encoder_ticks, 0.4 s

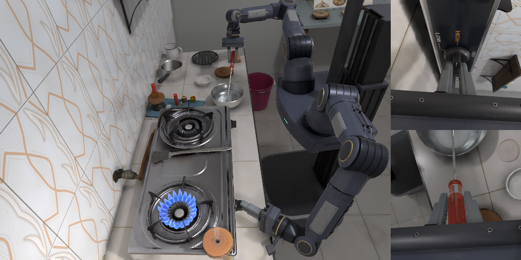R joints 99 62 104 112 120 -85 -54, 339 -369 153, 11 34 -93, 94 -33 -1, 25. L joints 70 59 12 79 61 82 117, 450 452 64, 73 -68 -3, -1 -5 100, 10. Torso joints 481. Base. Camera 569 955 932, 1 -73 -69, -99 8 -11
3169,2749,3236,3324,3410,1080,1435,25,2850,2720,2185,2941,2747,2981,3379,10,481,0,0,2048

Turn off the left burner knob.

3169,2749,3236,3324,3411,1080,1434,0,2836,2649,2175,3002,2732,2881,3239,0,481,0,0,2048
